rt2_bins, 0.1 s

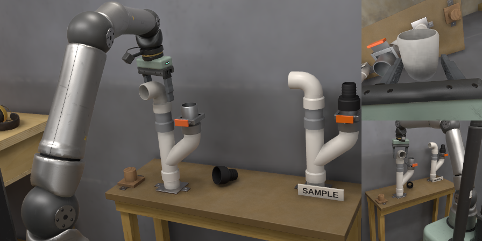R 595 63 1069, 9 -2 -100, 26 96 0, 74. Base. Camera -580 -723 1431, 81 50 -30, 49 -86 -11

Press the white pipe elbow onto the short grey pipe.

0 128 128 128 128 128 128 176 128 128 128
